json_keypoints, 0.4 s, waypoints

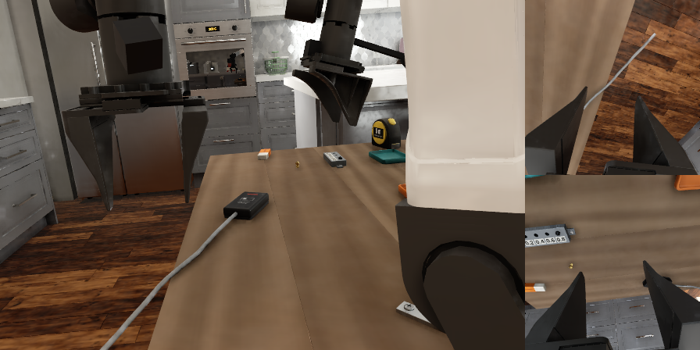R 329 -145 107, 16 22 -96, -69 72 5, 75. L 334 296 108, 1 2 -100, 74 68 3, 62. Camera 72 508 207, 54 -80 -27, -84 -54 -7
{"right": {"points": [309.9, -170.7, 222.6, 361.6, -179.1, 104.6, 296.2, -110.3, 109.4]}, "left": {"points": [332.4, 293.5, 228.3, 364.1, 324.2, 109.4, 303.7, 268.7, 107.3]}}

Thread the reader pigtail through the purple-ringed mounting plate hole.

{"right": {"points": [263.2, -143.7, 210.3, 323.8, -124.3, 98.0, 240.7, -78.3, 101.3]}, "left": {"points": [352.7, 282.7, 198.6, 395.0, 299.7, 80.3, 319.7, 267.3, 77.2]}}
